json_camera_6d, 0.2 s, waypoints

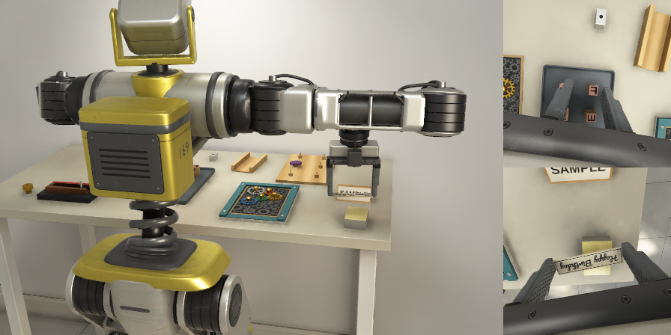R 241 55 1303, 3 94 35, 99 1 -11, 93. L -187 -73 1596, 19 72 67, 93 10 -37, 40. Base. Camera 1387, -3 -94 -35
{"right": {"position": [0.241, 0.055, 1.303], "rotation": [0.105, -0.351, 0.930, 0.994, 0.006, -0.109], "gripper": 0.093}, "left": {"position": [-0.187, -0.073, 1.596], "rotation": [0.329, -0.689, 0.646, 0.925, 0.099, -0.366], "gripper": 0.040}, "base": [0.000, 0.000, 0.000]}

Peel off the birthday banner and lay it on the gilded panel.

{"right": {"position": [0.229, 0.053, 1.310], "rotation": [-0.061, -0.347, 0.936, 0.998, -0.051, 0.046], "gripper": 0.087}, "left": {"position": [-0.187, -0.073, 1.596], "rotation": [0.329, -0.689, 0.646, 0.925, 0.099, -0.366], "gripper": 0.040}, "base": [0.000, 0.000, 0.000]}
